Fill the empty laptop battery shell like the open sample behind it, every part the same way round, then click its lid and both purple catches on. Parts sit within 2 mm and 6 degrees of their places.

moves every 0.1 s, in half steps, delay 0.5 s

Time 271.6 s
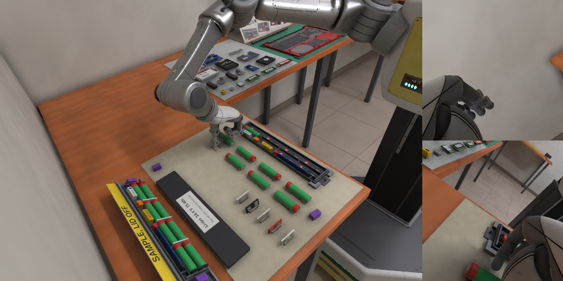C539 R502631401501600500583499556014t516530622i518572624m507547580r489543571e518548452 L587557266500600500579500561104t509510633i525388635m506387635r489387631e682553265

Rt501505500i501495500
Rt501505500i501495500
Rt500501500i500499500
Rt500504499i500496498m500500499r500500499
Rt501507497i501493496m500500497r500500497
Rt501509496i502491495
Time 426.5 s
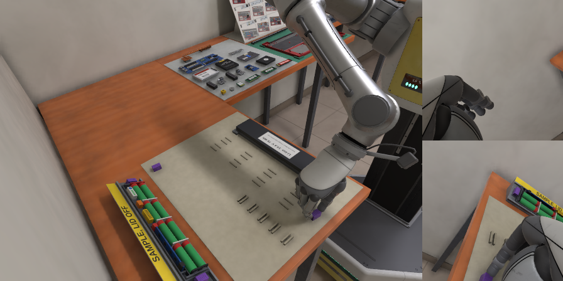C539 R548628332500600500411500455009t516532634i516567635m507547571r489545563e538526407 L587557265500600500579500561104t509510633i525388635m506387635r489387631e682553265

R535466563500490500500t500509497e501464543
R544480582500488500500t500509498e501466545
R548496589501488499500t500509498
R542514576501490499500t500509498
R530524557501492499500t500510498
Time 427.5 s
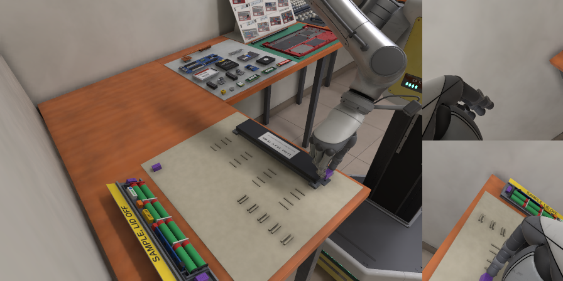C539 R560618354499600500416499446010t516532634i516567635m507548568r488547560e538514421 L587557266500600500579500561104t509510633i525388635m506387635r489387631e682553265

Rt500509498
R501500501t500509498
R500506500503500503500t500509498
R500512500506500503500t500509498
R501514501t500509497
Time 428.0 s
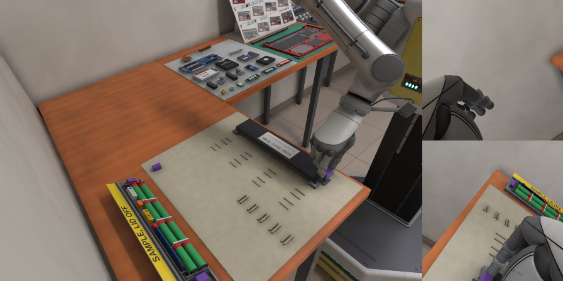C539 R561622357500600500417500444010t516532634i516567635m507548568r488547560e537517420 L587557265500600500579500561104t509510633i525388635m506387635r489387631e682553265

R501512501t500510497
R500510503t500510497
R500508503t500509498
Rt500509498
R500502503t500506499i501495498
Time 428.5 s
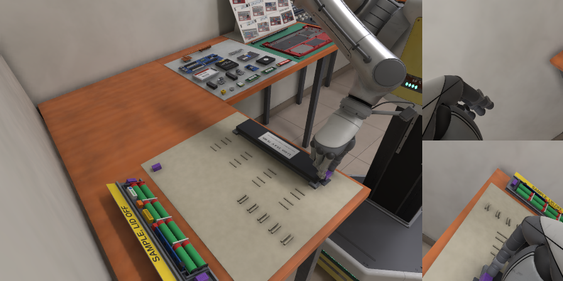C539 R561624357498600503417500444010t516532634i517567635m507548568r488547560e538517418 L587557265500600500579500561104t509510633i525388635m506387635r489387631e682553265

Rt500505499i501496499m500500501r501500502
Rt500504499i501497499
Rt500502500i500499500r500500501
Rt500500499i499500500m500500499r499500499
Rt500499500m500500499
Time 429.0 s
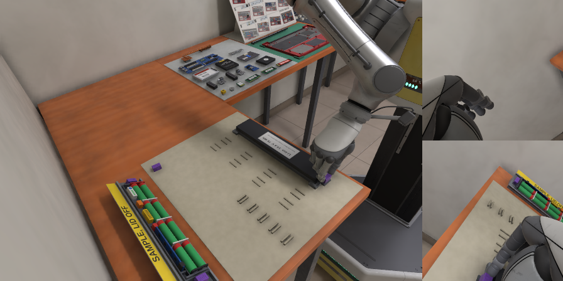C539 R561626356498600503417500444010t516532634i517567635m507548568r488547560e537519416 L587557265500600500579500561104t509510633i525388635m506387635r489387631e682553265

Ri500501500
Rt500499500i500501500
Rt500497500i500504500
Rt499494500i500507500m500499503r501499503
Rt499493500i500508500m500499505r501498506
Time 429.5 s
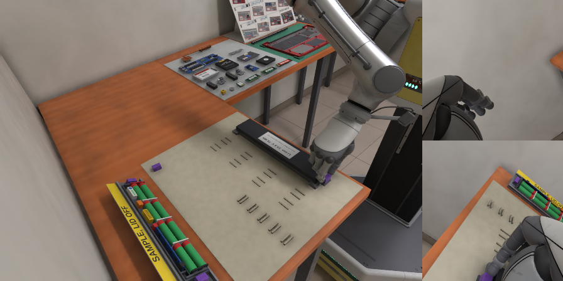C539 R561626356498600503417500444011t515531634i517568636m507548568r489546561e537519416 L587557265500600500579500561104t509510633i525388635m506387635r489387631e682553265

Rt499494500i499507500m500499506r501497507
Rt499495500i499505500m500500507r500498507
Rm499500507r500499505
Rt500500501i500501500m499500506r500500504
Rt500506499i500495499m500500502r500500501
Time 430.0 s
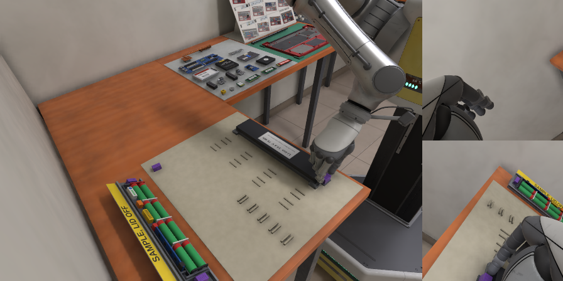C539 R561626356498600503417500444015t515529634i517571635m507548568r488546561e537519416 L587557265500600500579500561104t509510633i525388635m506387635r489387631e682553265

Rt501511498i501490498m500500497r500500497
Rt501514497i501486497
R500492503t502522494i503479494m500500497r500500497
R501484504t502521493i503480493m500500497r500500497
R505480506499498501500t500509498i501492498m500500497r500500497
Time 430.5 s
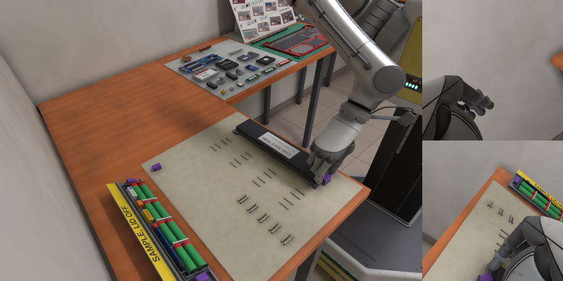C539 R561626356498600503417500444022t514524634i516577635m506547579r489543571e537519416 L587557265500600500579500561104t509510633i525388635m506387635r489387631e682553265

R511484509496496504500t497483505i497517505m500500502r500500504e508486503
R520492517491494505500i497518505e509490495
R524498521490494507500
Rm500500502
R505500506499498501500m500500502
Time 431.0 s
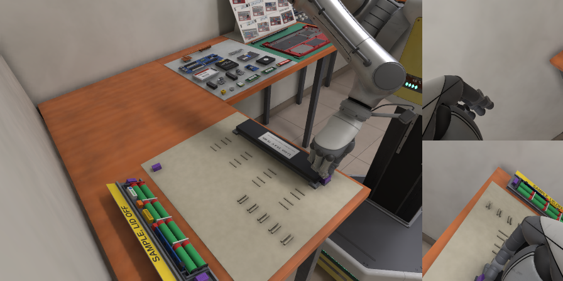C539 R561625357498600503417500444000t518544630i519557630m507547575r489543567e537518417 L587557265500600500579500561104t509510633i525388635m506387635r489387631e682553265

Rm500500502
Rm500500502
R504502504499500501500m500500502
R511508509496498504500
R511510509496496501500
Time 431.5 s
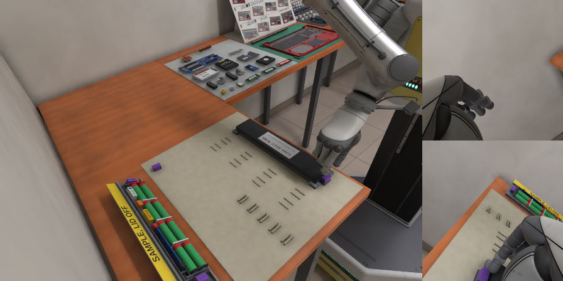C539 R565623359494600497420493441017t515527635i516574635m507547577r489543571e539516416 L587557265500600500579500561104t509510633i525388635m506387635r489387631e682553265

R505508506
R501508504
R500510506
R500514506
R500520506
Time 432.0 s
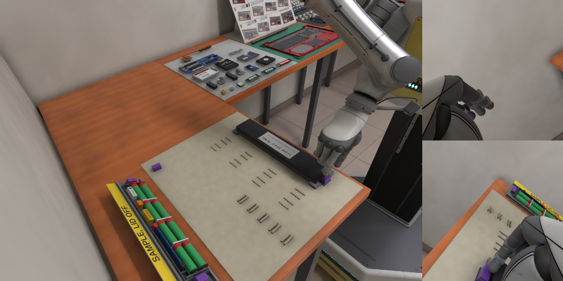C539 R566624360493600496420492440018t515527635i516575635m507546580r489543571e539517415 L587557265500600500579500561104t509510633i525388635m506387635r489387631e682553265

R500524506
R500526508i500499501
R500528508
hold
hold
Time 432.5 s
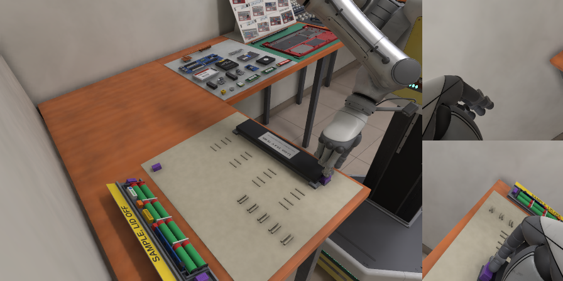C539 R566626360493600493421490439018t515527635i516576635m507547580r489543571e539518414 L588557266500600500579500561104t509510633i525388635m506387635r489387631e682553265

R498518507
R498510507t500498500i500501502
R500494506
R498478507
R486466505
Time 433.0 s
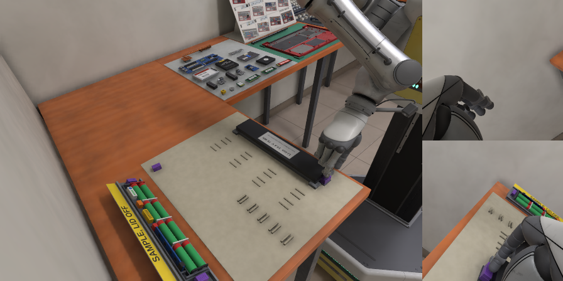C539 R566626360491599492421488440018t515527635i516575635m507547580r489543571e539519413 L588557266500600500579500561104t509510633i525388635m506387635r489387631e681553265

R470462508501502499500i500500499
R444468513501504499500e487478569
R421476514501504499500
R403482518501504499500
R393486519501504499500
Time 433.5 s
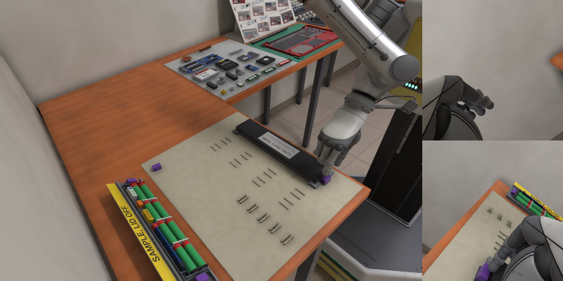C539 R566623361493600494421491439020t514525635i516576637m507547580r489543571e539517416 L587557265500600500579500561104t509510633i525388635m506387635r489387631e681553265

R389488520500506497500
R389490520e486514574
R390494521500506500500
R390494519500506500500
R390496519501506499500
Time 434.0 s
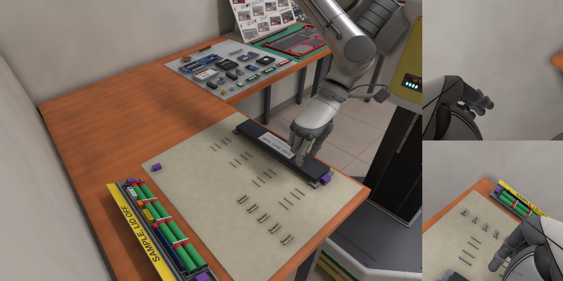C539 R547617364494600496419493442020t514525635i517576636m507547580r489543571e535513435 L587557265500600500579500561104t509510633i525388635m506387635r489387631e682553265

R387498518501504499500
R389500520501504499500
R390500519500506500500
R390500519500506500500e487526506
R390500519500506500500e486528502
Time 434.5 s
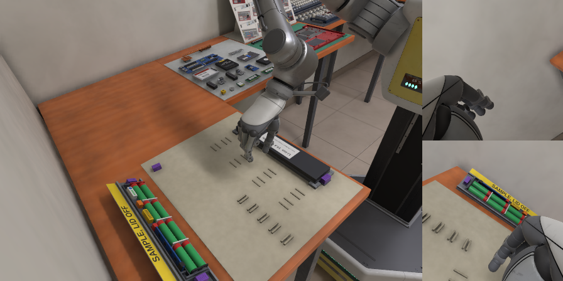C539 R518615368496600497416495445020t514525635i517576636m507547580r489543571e531516454 L587557266500600500579500561104t509510633i525388635m506387635r489387631e682553265

R390500519500504500500e483534499
R390502519500504500500
R390504519500506500500
R394506517500506500500
R407504514500504500500
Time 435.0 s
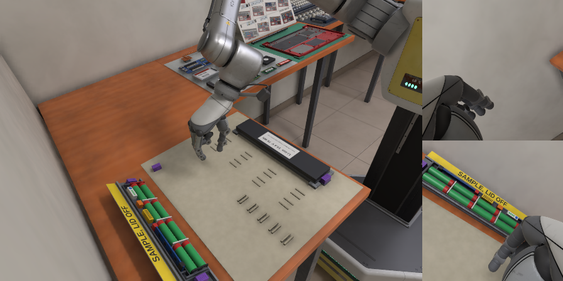C539 R492615372498600499414497449020t514525635i517576636m507547580r489543571e528523461 L587557266500600500579500561104t509510633i525388635m506387635r489387631e682553265

R427504512500504500500
R450502507
R470502506
R487500504499500501500
hold
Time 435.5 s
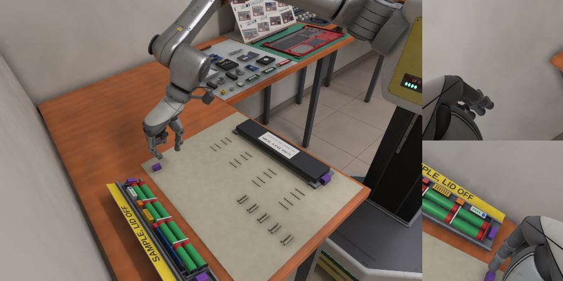C539 R460617377500600500412500453020t514525635i517576636m507547580r489543571e523533461 L587557266500600500579500561104t509510633i525388635m506387635r489387631e682553265

R503498500
hold
hold
hold
R504498499
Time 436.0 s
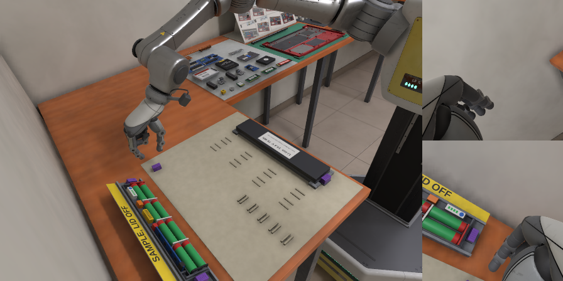C539 R450617379500600500411500454020t514525635i517576636m507547580r489543571e521540459 L587557266500600500579500561104t509510633i525388635m506387635r489387631e682553265

R506498497
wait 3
R504514499
R504532496500502500500
R506542495
R506538495
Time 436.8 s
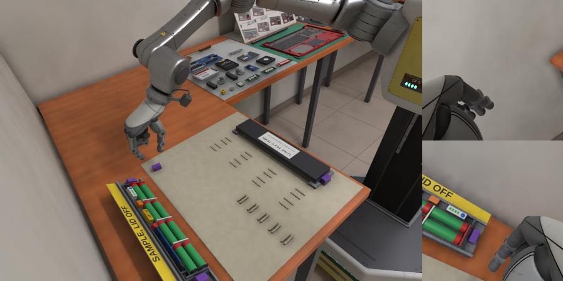C539 R450617378500600500411500454020t514525635i517576636m507547580r489543571e521540458 L587557266500600500579500561104t509510633i525388635m506387635r489387631e682553265

R506528497
R504520499
R503512500
R503506500
hold
R503498500
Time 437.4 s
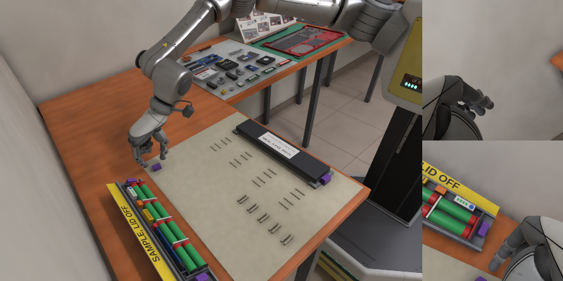C539 R451624377500600500411500455020t514525635i517576636m507547580r489543571e520543456 L587557266500600500579500561104t509510633i525388635m506387635r489387631e682553265

hold
Rt501505500i500496500
Rt501506500i500494500
Rt501506500
Rt501505500i500494500
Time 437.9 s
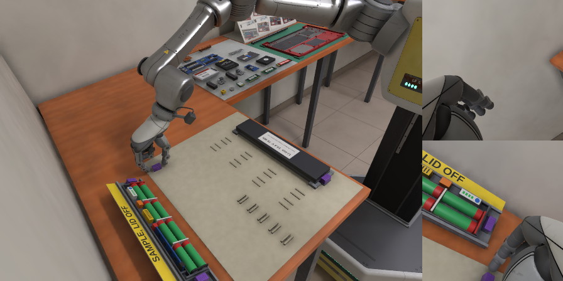C539 R451629377500600500411500455020t514525635i517576636m507547580r489543571e519545455 L587557266500600500579500561104t509510633i525388635m506387635r489387631e682553265

Rt501505500i500494500
Rt501505500i500494500
Rt500504499i500495499
Rt500508497i501491497m500500497r500501498
Rt501510496i502489496r500500497
Rt501511497m500500496r500500497
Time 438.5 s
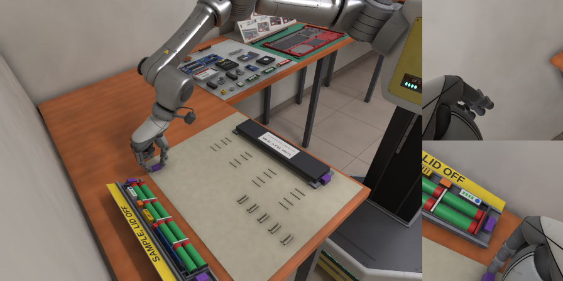C539 R451628377500600500411500455011t515532635i517570636m507547580r489543571e519545455 L587557266500600500579500561104t509510633i525388635m506387635r489387631e682553265

Rt501513497i502489497m500500497r500500497
Rt501513497m500500497r500500497
Rt501512497m500500497r500500497
Rt501512497m500500497r500501497
Rt501511497m500500497r500501497
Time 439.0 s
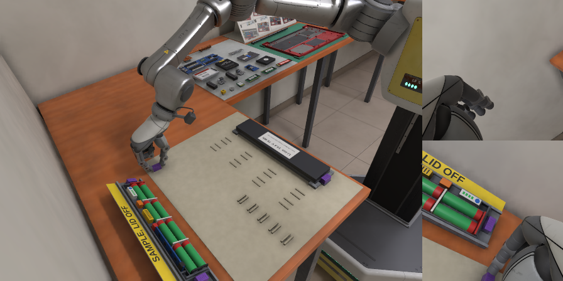C539 R451628377500600500411500455009t516532634i516568636m507547578r489544569e519545455 L587557266500600500579500561104t509510633i525388635m506387635r489387631e682553265

Rt501511497m500500497r500501497
R503494500t501511497m500500497r500501497e499498487
R503488500t501511497m500500497
R503478500t501511497m500501497r500501498
R508472506t501511497i502488496r500501499
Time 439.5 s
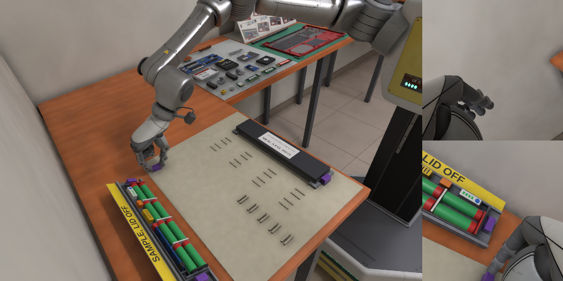C539 R451628377500600500411500455009t516533634i517568636m507547573r489544564e519545455 L587557266500600500579500561104t509510633i525388635m506387635r489387631e682553265

R518466511t501511497m500501499
R534468523500498500500t501511497
R553470535500496500500t501512497i501488497
R573476548500496500500t501512497
R585480555501496499500
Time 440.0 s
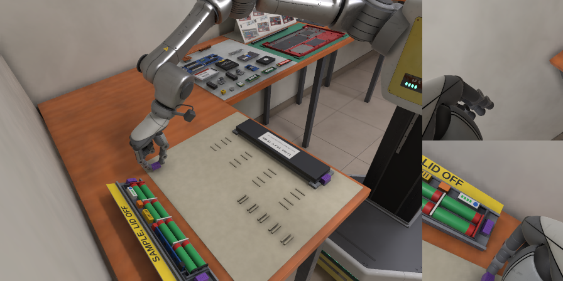C539 R451626376500600500411500455009t516533634i517568636m507548568r489546560e520543455 L587557266500600500579500561104t509510633i525388635m506387635r489387631e682553265

R592486560501494499500e528466569
R595490560500494497500t501512497
R596494561500494497500t501512497e528496582
R595498563t501511497e528508582
R595500563501496499500t501511497
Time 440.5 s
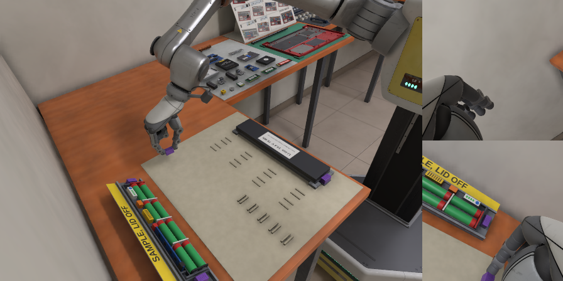C539 R463619384499600499412499453009t516533634i517568636m507548568r489546560e523534466 L587557266500600500579500561104t509510633i525388635m506387635r489387631e682553265

R596502561501494499500t501511497
R595506560501494499500t501511497
R591512558501494499500t501511497
R582516552t501511497
R569520543502496496500t501511497
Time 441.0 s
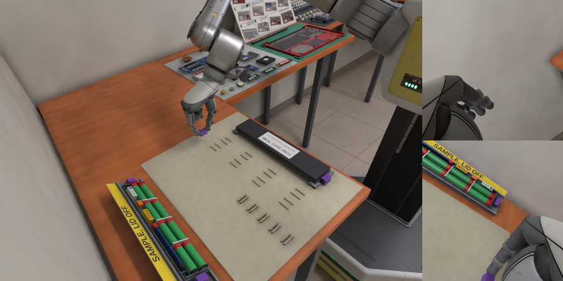C539 R487617400499600499414499449009t516533634i517568636m507548568r489546560e532529487 L587557266500600500579500561104t509510633i525388635m506387635r489387631e682553265

R547520531t501511497
R526518517501498499500t501511497
R512512508t501511497
R506506503t501511497
Rt501511497
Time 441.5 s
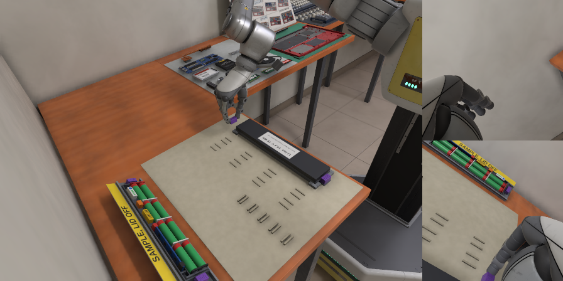C539 R510620414499600499416498445009t516533634i517568636m507548568r489546560e542533507 L587557266500600500579500561104t509510633i525388635m506387635r489387631e682553265

Rt501511497
Rt501511497
R501502501499500499500t501511497
R500508503496500496500t501511497
R500512503t501511497
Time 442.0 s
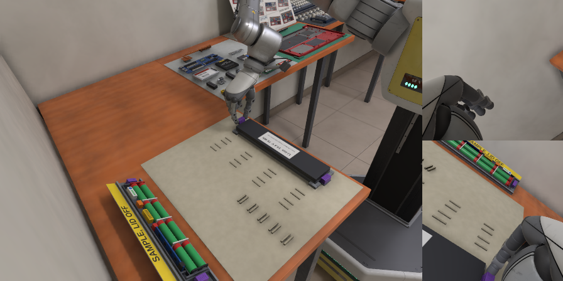C539 R514623417500600499417499444009t516533634i517568636m507548568r489546560e544536511 L587557266500600500579500561104t509510633i525388635m506387635r489387631e682553265

R501512504t501511497e495496491
R501508501t501511497
R503506500t500511497
R503504500t500511497
R501502501t500511497
Rt500511497
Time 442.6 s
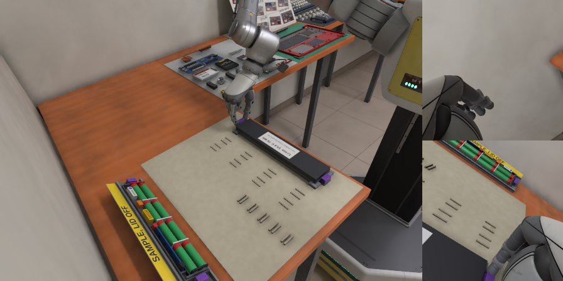C539 R514626418502600498417500444009t516533634i517568636m507548568r489546560e544536511 L587557266500600500579500561104t509510633i525388635m506387635r489387631e682553265

Rt500511497
R503500500t500506499i501494499
Rt500501500i500499500
R503500500500498500500t500499500i500501500
hold
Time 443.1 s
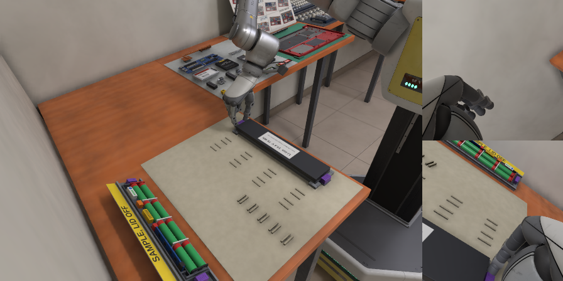C539 R514627418502600498417500444009t516533634i517568636m507548568r489546560e543536510 L587557266500600500579500561104t509510633i525388635m506387635r489387631e682553265

Rt500499500i500501500
Ri500502500
Rt500496500i500506500m500500501
Rt499495499i499508499m500500502r500498505
Ri499508499m500499508
